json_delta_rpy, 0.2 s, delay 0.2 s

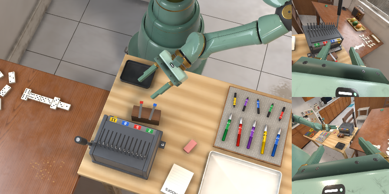R 379 -96 383, 27 90 -33, 95 -31 -9, 110. L 450 385 198, 90 -10 -41, -6 -99 11, 60. Camera 785 836 1361, -24 -34 -91, -79 62 -2

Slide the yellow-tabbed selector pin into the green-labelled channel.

{"left": {"position": {"x": 16.6, "y": -14.2, "z": -25.5}, "rotation": {"roll": 0.6, "pitch": 3.4, "yaw": 7.3}, "grip": 0.20}}
